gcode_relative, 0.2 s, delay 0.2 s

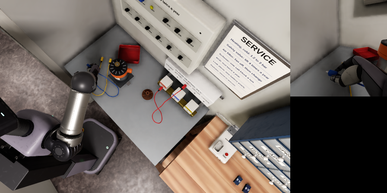R 476 111 65, 12 75 -65, 99 -15 1, 3, tips 12 29 105, 13 51 106, 5 38 54, -8 35 49. Base. Camera 232 -443 1154, 23 14 -96, 53 -85 1

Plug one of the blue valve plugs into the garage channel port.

G91 G1 X-4.5 Y-11.2 Z38.5 A-1.4 B-0.5 C-8.0 S0.0
M100 (thumb) 1.0 1.9 -1.3
M100 (index) 0.5 -2.0 -1.2
M100 (ring) 0.0 0.9 -0.9
